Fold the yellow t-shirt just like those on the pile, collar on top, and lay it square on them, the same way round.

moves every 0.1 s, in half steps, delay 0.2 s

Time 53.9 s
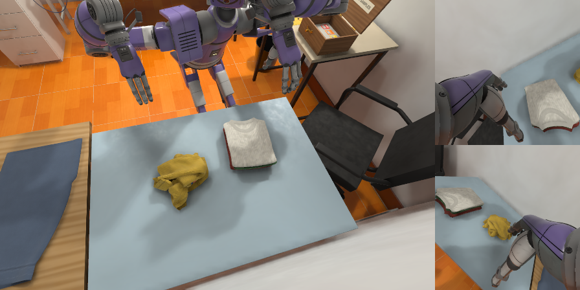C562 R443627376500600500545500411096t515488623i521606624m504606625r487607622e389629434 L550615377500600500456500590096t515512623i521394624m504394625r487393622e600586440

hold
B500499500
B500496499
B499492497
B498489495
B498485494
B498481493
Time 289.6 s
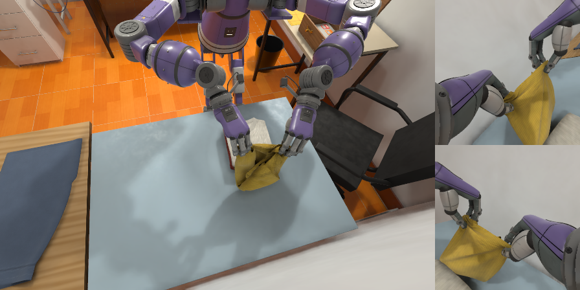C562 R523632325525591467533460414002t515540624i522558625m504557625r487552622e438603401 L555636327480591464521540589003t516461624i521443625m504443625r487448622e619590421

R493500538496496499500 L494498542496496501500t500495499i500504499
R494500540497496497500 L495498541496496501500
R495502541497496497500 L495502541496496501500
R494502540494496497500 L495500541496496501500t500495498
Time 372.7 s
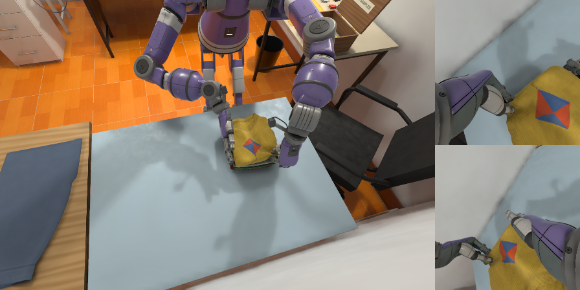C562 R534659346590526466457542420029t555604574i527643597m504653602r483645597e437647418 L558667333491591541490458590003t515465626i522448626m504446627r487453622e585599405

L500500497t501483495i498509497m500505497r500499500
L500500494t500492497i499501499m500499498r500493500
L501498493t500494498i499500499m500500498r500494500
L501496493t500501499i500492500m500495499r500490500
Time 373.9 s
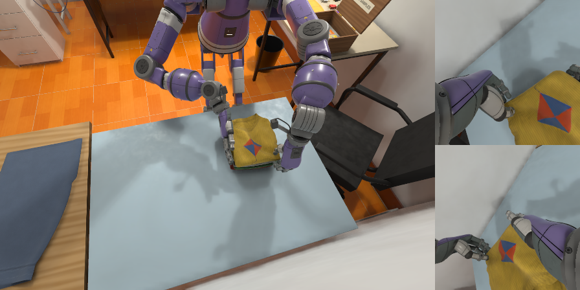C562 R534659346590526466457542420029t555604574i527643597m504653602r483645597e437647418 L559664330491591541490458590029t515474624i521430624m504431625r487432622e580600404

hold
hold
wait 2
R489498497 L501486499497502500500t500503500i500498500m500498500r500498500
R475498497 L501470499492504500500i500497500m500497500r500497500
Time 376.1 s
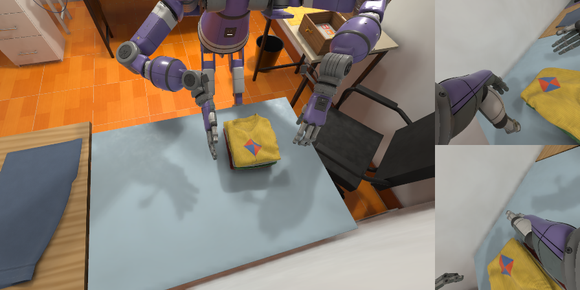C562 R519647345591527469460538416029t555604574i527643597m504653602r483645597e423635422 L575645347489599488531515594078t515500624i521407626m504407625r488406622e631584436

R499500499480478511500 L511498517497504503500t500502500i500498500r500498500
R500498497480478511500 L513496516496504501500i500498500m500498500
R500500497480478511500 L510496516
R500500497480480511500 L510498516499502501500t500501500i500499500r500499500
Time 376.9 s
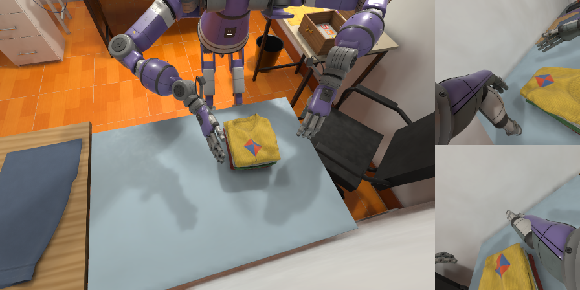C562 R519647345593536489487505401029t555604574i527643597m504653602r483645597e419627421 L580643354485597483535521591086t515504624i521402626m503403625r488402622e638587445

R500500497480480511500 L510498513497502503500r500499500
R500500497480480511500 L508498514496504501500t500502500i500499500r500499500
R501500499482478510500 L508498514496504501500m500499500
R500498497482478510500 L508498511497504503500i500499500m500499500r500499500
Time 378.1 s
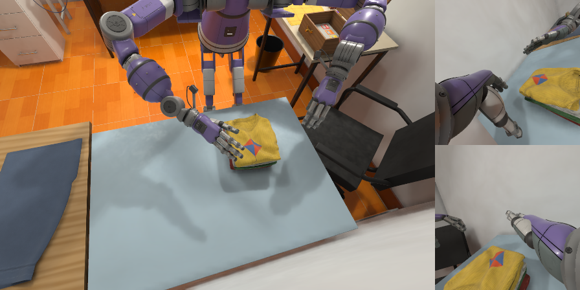C562 R519649344581558511538464415029t555604574i527643597m504653602r483645597e426602409 L585642362480595477541529586094t514507624i521399625m504398625r487398622e644591456

R503504497482478510500 L506500509496502501500t500501500r500499500
R503506497480480511500 L506500509497504503500t500501500m500498500r500499500
R503504497480480511500 L504498507499504501500
R504504496480480511500 L504498507497504500500t500501500i500499500r500499500
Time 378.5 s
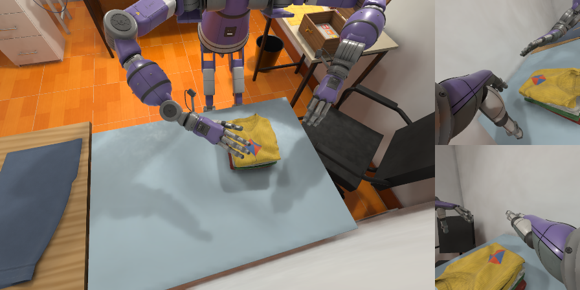C562 R519650344574566514553456428029t555604574i527643597m504653602r483645597e430600405 L586642364479594474543533584096t515509624i521397625m504398625r487397622e645592459

R504506496480478511500 L504500507496504501500r500499500
R504508496480478511500 L503500506497504503500t500501500i500498500m500499500r500498500
R506508497480478511500 L501500504497504503500r500499500
R503510497480480511500 L504500504496502501500t500501500m500498500r500499500
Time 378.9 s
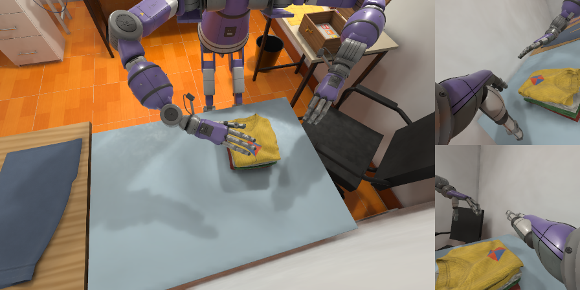C562 R520651343566574515568451445029t555604574i527643597m504653602r483645597e435598402 L587641365477593473545535582096t515510624i522397625m504396625r487396622e645593462

R504510496480480511500 L504500504496502501500
R506510497480478511500 L501500504497504503500t500501500i500498499r500499500
R504510496480478511500 L500500503497504503500t500501500
R504512496482480510500 L501500501496504501500i500497499m500499500r500499500
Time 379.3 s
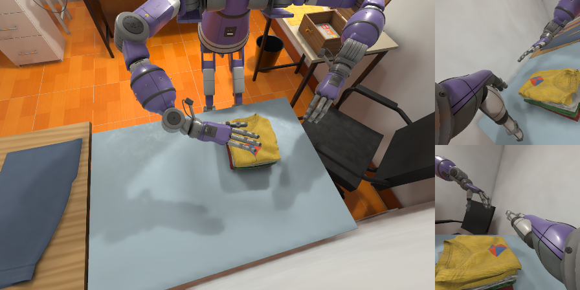C562 R521654342557581513579450464029t555604574i527643597m504653602r483645597e440598399 L587641366475592471546538580096t515511623i522397625m504395625r487394622e646595463

R503510497486484508500
R503506497489488506500 L500500500499502501500
L500500500
R501502499499498501500
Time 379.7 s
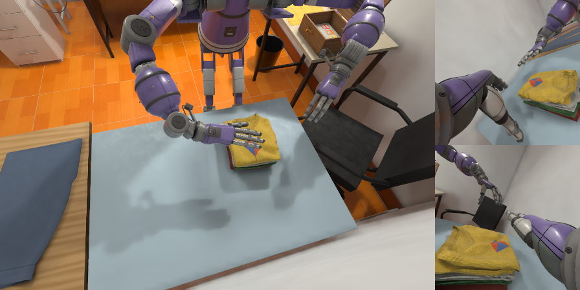C562 R521656341550586510586452481029t555604574i527643597m504653602r483645597e445599398 L587641366473591469548540578096t515512623i521395625m504394625r487393622e646595464

R500500500
hold
R501500501
R511506500497498500500
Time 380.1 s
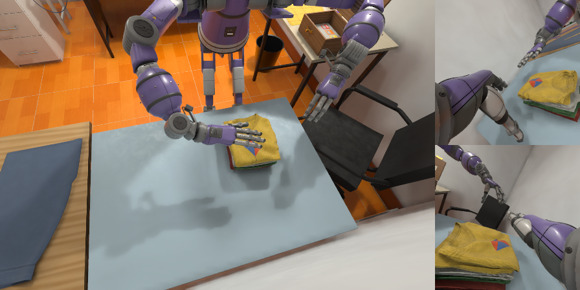C562 R521656341549587509587453484029t555604574i527643597m504653602r483645597e445599397 L587641366473591469548541578096t515512623i522395624m504394625r487393622e646596464

R524514499494494497500
R537526498492488497500 L500500500
R544534496490484496500
R542538498489484494500
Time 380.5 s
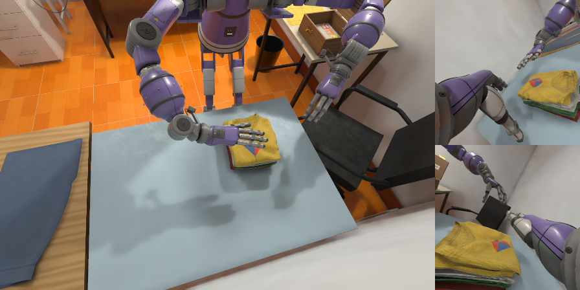C562 R526659341549587508587451490029t555604574i527643597m504653602r483645597e450602396 L587641366473591469548541578096t515512623i522395624m504394625r487393622e646596464

R537540498487486496500
R530544499487486496500
R524546499489486494500
R516548499494490497500
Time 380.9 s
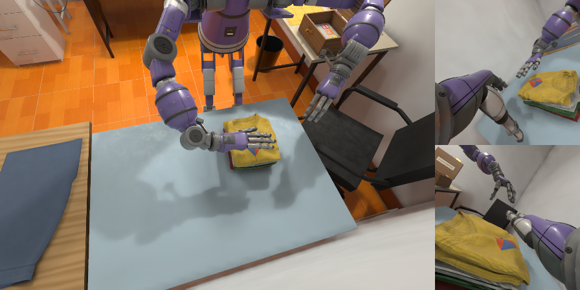C562 R534668340552585507585448505029t555604574i527643597m504653602r483645597e461612394 L587641366473591469548541578096t515512623i522395624m504394625r487393622e646595464

R513550499497496500500
R507542499e528530503
R503532500e520524503
R501516499
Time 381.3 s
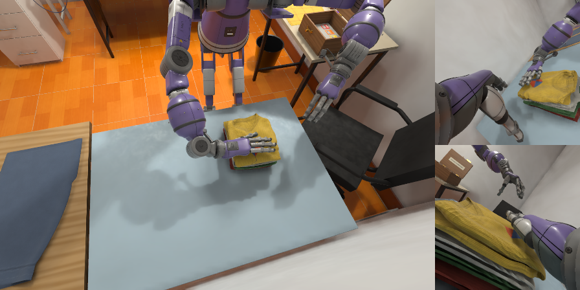C562 R537678340553585506584447510029t555604574i527643597m504653602r483645597e471621394 L587641366473591469548541578096t515512623i522395624m504394625r487393622e646596464

hold
R500502500
hold
hold
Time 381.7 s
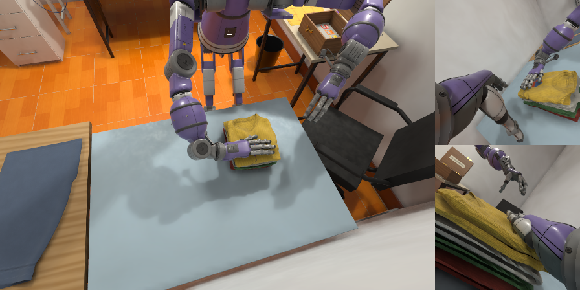C562 R537680340553585506584447510029t555604574i527643597m504653602r483645597e473623395 L587641366473591469548541578096t515512623i522395624m504394625r487393622e646596464

hold
R500502500
R500506500
R500510500
R500512500
R500512500
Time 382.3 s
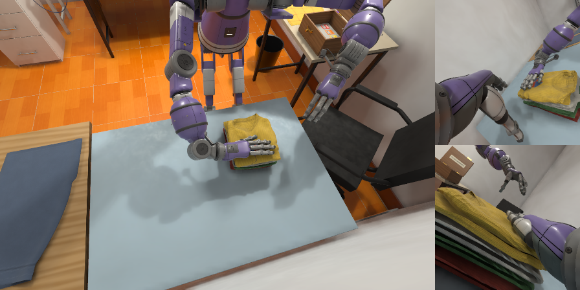C562 R537681340553585506584447510029t555604574i527643597m504653602r483645597e474624395 L587641366473591469548541578096t515512623i522395624m504394625r487393622e646596464

R500512500
R500514500
R500514500e539526512
R501510501e530520510
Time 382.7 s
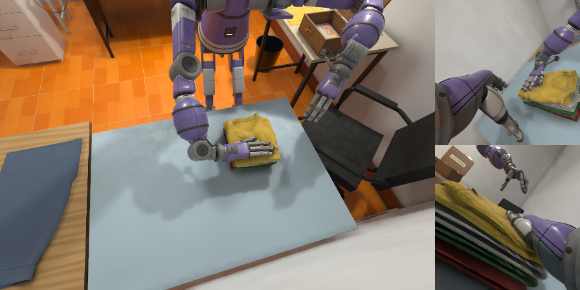C562 R537684340553585506584447510029t555604574i527643597m504653602r483645597e478628396 L587641366473591469548541578096t515512623i522395624m504394625r487393622e646596464

R500510503
hold
hold
Rt501500500
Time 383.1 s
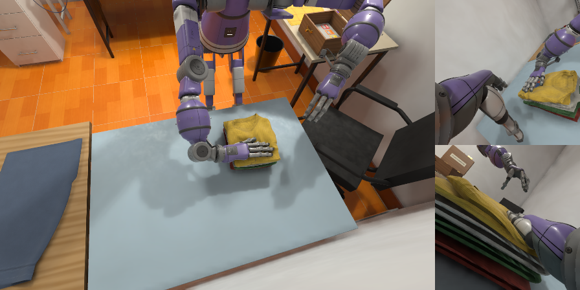C562 R537685340553585506584447510029t555604574i527643597m504653602r483645597e482630398 L587641366473591469548541578096t515512623i522395624m504394625r487393622e646596464

Ri500501500
hold
hold
R501492499e468480490
R501476499e441458482
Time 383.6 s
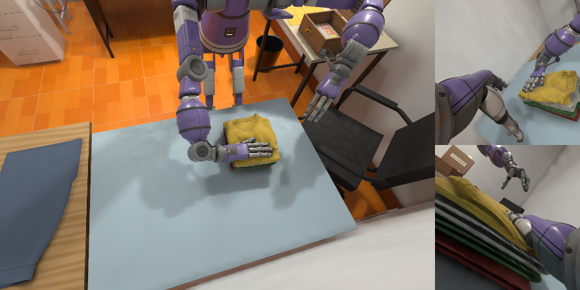C562 R537685340552585506584447510030t556604574i527644596m504653602r483645597e482630398 L587641366473591469548541578096t515512623i522395624m504394625r487393622e646596464

R499456499500502500500e428440481
R496440501500504500500
R484434504500506503500
R474438508500508503500
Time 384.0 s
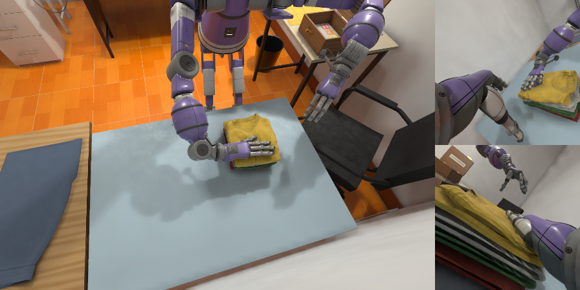C562 R537679340552585506585448509030t556604574i527644597m504653602r483645597e468619394 L587641366473591469548541578096t515512623i522395624m504394625r487393622e646596464

R466446508499510504500
R462458510500512506500
R457464511501512507500
R452468511503512506500
